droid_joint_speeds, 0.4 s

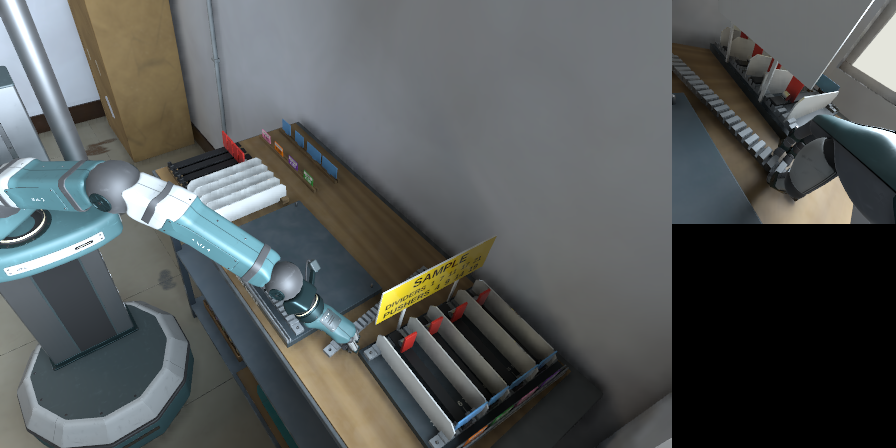R joints -37 64 55 21 21, 660 491 25, -8 21 -98, 93 36 0, 19, tips 15 30 124, 24 65 126, 6 62 124. Torso joints 589. Base. Camera 1043 112 948, -53 46 -72, 59 80 7

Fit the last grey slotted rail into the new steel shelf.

[0.12, -0.22, 0.43, -0.18, -0.14, 0.96, -0.002, -0.007, 0.002, 0.001, 0.005, 0.001, 0.000, 0.003, -0.001, 0.000, 0.000, 0.000, 0.000]
